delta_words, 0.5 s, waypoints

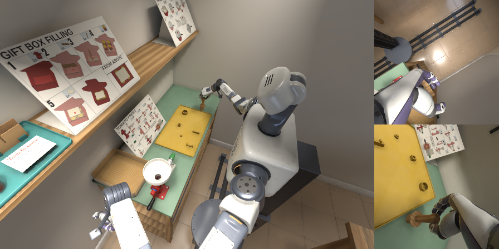R 213 943 1256, -6 92 38, -99 -1 -16, 22, tips 15 27 124, 24 65 125, 6 65 126, -10 40 62, -21 39 56. L -282 751 197, -79 60 12, -56 -79 26, 43, tips 16 -18 125, 24 -75 125, 6 -75 125, -10 -40 66, -21 -39 59. Base. Camera 1891, 5 72 70, 100 -6 0

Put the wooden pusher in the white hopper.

R left 15 up 99 near 42 tipnear 3 ccw 9 tipleft 6 close 14t501515495i499494498m500491497r500501496l500500497 L right 0 tipaway 0 open 1t500500500m500499500r500500500l500500500 B500501500
